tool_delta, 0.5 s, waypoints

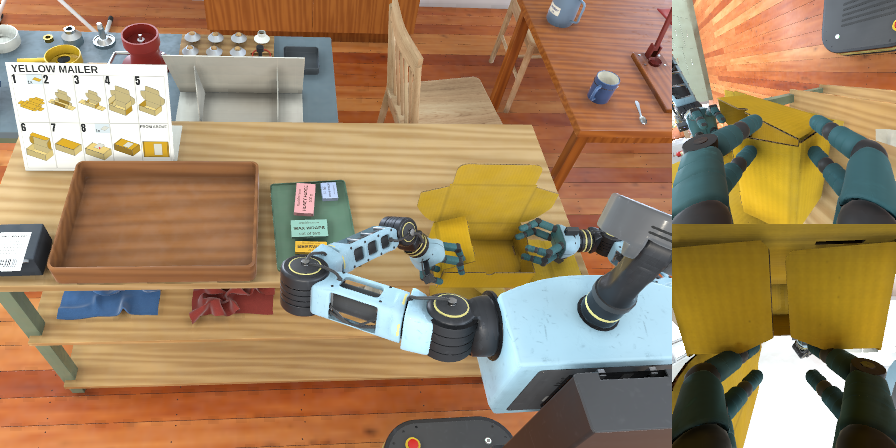R 569 1175 862, -100 4 -5, 5 -2 -100, 46, tips 19 -31 131, 19 31 131, -19 31 131, -19 -31 131. L 362 1186 777, 70 72 3, -71 70 -3, 46, tips 19 33 130, 19 -29 131, -19 -37 131, -19 34 131. Base. Camera 1275, 5 79 61, 100 -7 0

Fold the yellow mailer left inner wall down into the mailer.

R506499500500499501504t501498499i500502500m500499501r500500500 L499511521453500500502t500499501i500498501m500503500r500498500 B500500500
